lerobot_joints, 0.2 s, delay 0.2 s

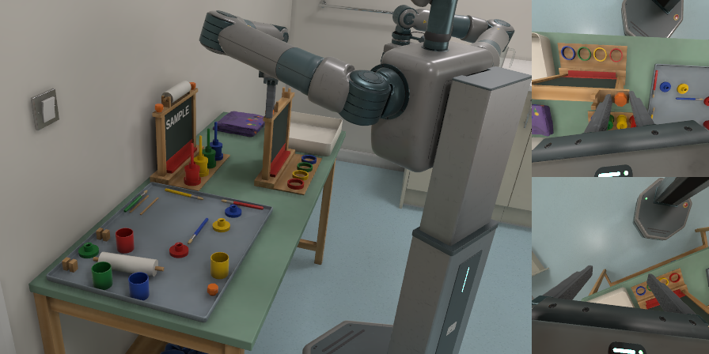R joints 104 75 -90 131 -79 97 -123, 423 -385 1109, 1 0 -100, 0 100 0, 128. L joints 104 21 -106 98 101 -78 117, 603 55 1048, 1 1 -100, -69 72 0, 41. Torso joints 770. Base. Camera -665 1206 1671, 66 -60 -46, -65 -76 6
{"right_j1.pos": 103.9, "right_j2.pos": 74.9, "right_j3.pos": -90.1, "right_j4.pos": 131.2, "right_j5.pos": -79.0, "right_j6.pos": 97.4, "right_j7.pos": -123.0, "right_grip.pos": 100, "left_j1.pos": 103.5, "left_j2.pos": 21.0, "left_j3.pos": -105.7, "left_j4.pos": 97.6, "left_j5.pos": 100.6, "left_j6.pos": -78.0, "left_j7.pos": 117.4, "left_grip.pos": 32, "t1.pos": 770.2, "forward.pos": 0.0, "left.pos": 0.0, "turn_left.pos": 0.0}

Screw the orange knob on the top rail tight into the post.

{"right_j1.pos": 103.9, "right_j2.pos": 74.9, "right_j3.pos": -90.1, "right_j4.pos": 131.2, "right_j5.pos": -79.0, "right_j6.pos": 97.4, "right_j7.pos": -122.9, "right_grip.pos": 100, "left_j1.pos": 104.7, "left_j2.pos": 20.7, "left_j3.pos": -107.2, "left_j4.pos": 97.8, "left_j5.pos": 101.4, "left_j6.pos": -77.0, "left_j7.pos": 148.1, "left_grip.pos": 1, "t1.pos": 770.3, "forward.pos": 0.0, "left.pos": -0.1, "turn_left.pos": 0.0}
